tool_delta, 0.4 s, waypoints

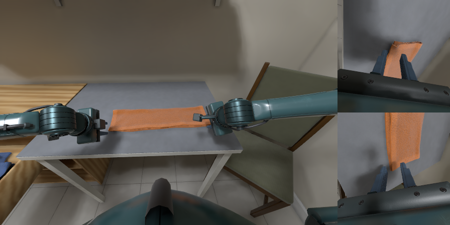R 171 367 357, -3 79 62, -24 -60 76, 31. L -266 371 323, -2 81 59, -15 -59 80, 30. Base. Head -3 41. Camera 604, 0 66 75, 100 0 0

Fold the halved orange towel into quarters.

R498511477511503473507 L514509474514503485501 B500500500 E503500
